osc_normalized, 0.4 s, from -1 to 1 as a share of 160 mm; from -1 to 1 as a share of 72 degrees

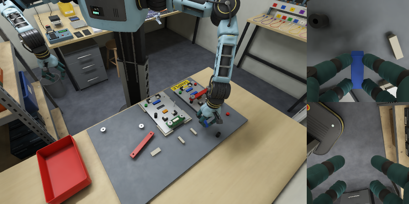R 324 -255 193, -7 -6 -100, 61 -79 0, 31, tips 19 -23 131, 19 24 131, -19 24 131, -19 -23 131. L 314 556 69, 0 -1 -100, 42 -91 0, 10, tips 19 12 131, 19 -14 131, -19 -14 131, -19 13 130. Base. Camera 810 428 716, -64 -19 -75, -27 96 -1

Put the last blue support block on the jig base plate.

[-0.002, -0.003, 0.000, 0.000, 0.000, 0.000, 0.44, 0.000, 0.000, 0.000, 0.000, 0.000, 0.000, 0.000, 0.000, 0.000, 0.000, 0.000, 0.000, -0.189, -0.696, 0.104, -0.048, 0.010, -0.402, 1.00, 0.000, 0.000, 0.000, 0.000, 0.000, 0.000, 0.000, 0.000, 0.000, 0.000, 0.000, 0.000, 0.000, 0.000, 0.000]
